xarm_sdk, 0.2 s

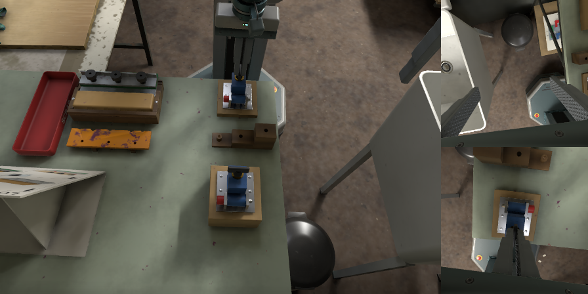R 413 -4 905, 0 0 -100, 3 -100 0, 6. L 572 337 1095, 0 0 -100, 0 -100 0, 128. Base. Camera 938 -27 1451, -48 -1 -88, -9 100 4
right.set_servo_cartesian([412.8, -3.7, 905.0, -180.0, 0.1, 1.7])
right.set_gripper_position(39)
left.set_servo_cartesian([572.0, 336.9, 1095.3, 179.9, 0.1, 0.1])
left.set_gripper_position(850)
base.move(0.0, 0.0, 0.0)

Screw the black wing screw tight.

right.set_servo_cartesian([412.4, -3.8, 904.3, -180.0, 0.1, -0.7])
right.set_gripper_position(0)
left.set_servo_cartesian([572.0, 336.7, 1095.2, 180.0, 0.1, 0.1])
base.move(0.0, 0.1, 0.0)
